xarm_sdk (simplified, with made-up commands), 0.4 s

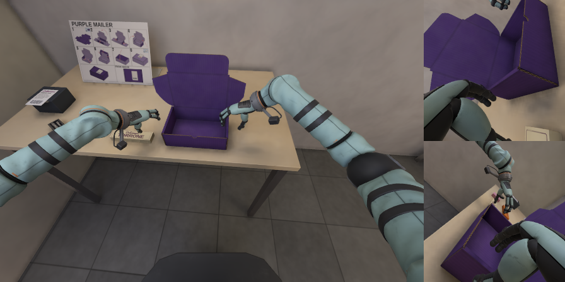R 571 -72 907, 3 17 -98, 19 97 17, 48, tips 13 9 104, 18 70 105, 4 70 105. L 608 246 874, 43 3 -90, -61 74 -27, 72, tips 12 3 104, 18 -81 105, 3 -81 105. Base. Head 0 42. Camera 160 1 1330, 62 0 -78, 0 -100 0
right.set_servo_cartesian([571.0, -72.2, 907.2, 169.9, -0.1, 169.1])
right.set_gripper_position(506)
right.move_thumb(12.9, 9.0, 104.3)
right.move_index(17.8, 69.7, 105.4)
right.move_middle(3.7, 69.6, 105.1)
left.set_servo_cartesian([608.4, 245.9, 874.3, -163.6, 19.5, -134.9])
left.set_gripper_position(758)
left.move_thumb(12.4, 3.2, 104.4)
left.move_index(17.7, -81.2, 105.1)
left.move_middle(3.1, -81.4, 105.0)
base.move(0.0, 0.0, 0.0)
head.move(-0.1, 42.0)

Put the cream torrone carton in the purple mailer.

right.set_servo_cartesian([571.1, -72.3, 906.8, 169.9, -0.2, 169.1])
right.move_thumb(13.0, 9.5, 104.3)
right.move_index(17.8, 70.2, 104.7)
right.move_middle(3.7, 69.6, 105.0)
left.set_servo_cartesian([600.0, 279.0, 869.1, -164.2, 13.0, -119.5])
left.set_gripper_position(760)
left.move_thumb(12.6, 2.5, 104.1)
left.move_index(17.7, -81.4, 105.0)
left.move_middle(3.2, -81.6, 105.0)
base.move(-0.1, 0.0, 0.0)
head.move(-0.3, 42.0)
